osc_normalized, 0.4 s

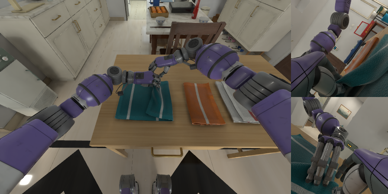R 605 -56 822, 0 34 -94, 0 94 34, 20, tips 15 29 124, 21 65 125, 4 64 125, -13 65 121. L 550 -63 805, 23 -67 -71, 22 74 -63, 0, tips 15 -40 125, 22 -51 126, 4 -49 125, -13 -47 122. Base. Head 0 54. Camera 182 0 1213, 58 0 -81, 0 -100 0

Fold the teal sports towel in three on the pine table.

[0.021, -0.066, 0.230, -0.143, 0.000, -0.007, 0.33, -0.002, -0.031, 0.000, 0.000, 0.020, -0.002, 0.001, 0.027, 0.000, 0.000, 0.024, 0.000, 0.000, 0.000, 0.000, 0.000, 0.000, 0.000, 1.00, 0.000, 0.000, 0.000, 0.000, 0.000, 0.000, 0.000, 0.000, 0.000, 0.000, 0.000, 0.000, 0.000, 0.000, 0.000, 0.000, 0.000]
